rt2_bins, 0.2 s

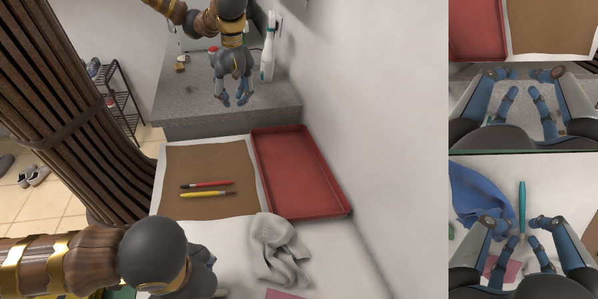R 713 -403 872, 0 0 -100, 36 93 0, 40, tips 0 -30 179, 29 0 179, 0 29 179, -29 0 179. L 637 137 1010, 0 0 -100, -36 -93 0, 39, tips 0 30 179, 29 0 179, 0 -29 178, -30 0 179. Base. Camera 834 -444 1419, -26 62 -74, 94 33 -5

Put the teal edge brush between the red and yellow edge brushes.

0 133 130 125 128 128 128 204 128 128 128 128 128 128 128 128 128 128 128 128 128 128 128 128 128 128 204 128 128 128 128 128 128 128 128 128 128 128 128 128 128 128
